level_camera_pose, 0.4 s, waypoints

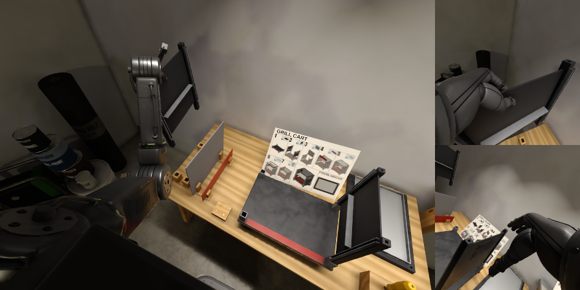R 525 456 69, -16 86 49, 7 -49 87, 81, tips 13 -10 103, 18 89 104, 3 90 105, -11 90 102, -24 88 86. L -201 338 625, 36 68 65, 87 1 -49, 0, tips 13 -31 104, 17 -42 105, 3 -41 104, -11 -39 102, -22 -38 91. Base. Head 24 49. Camera 959, 0 75 66, 100 0 0
R631614267484586549507451587081t500500500i500500500m500500500r500500500l500500500 L450585406536568565587501451000t500500500i500500500m500500500r500500500l500500500 B500500500 E500500

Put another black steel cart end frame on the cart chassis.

R631614267485586550506451587081 L449584406536567565587501451000t507460471i498524485m501511493r503507497 B497482505
